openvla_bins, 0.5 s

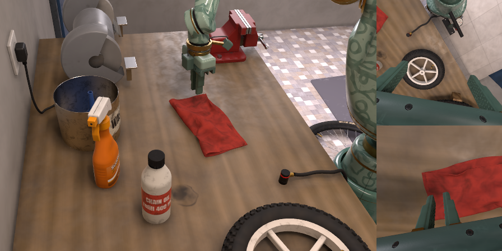R 25 -111 1175, -3 78 62, 49 55 -67, 16. L 415 -124 634, -5 76 64, 84 38 -38, 110. Camera 723, 5 -76 -64

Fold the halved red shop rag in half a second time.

121 120 138 128 136 135 37 128 128 128 128 128 128 255
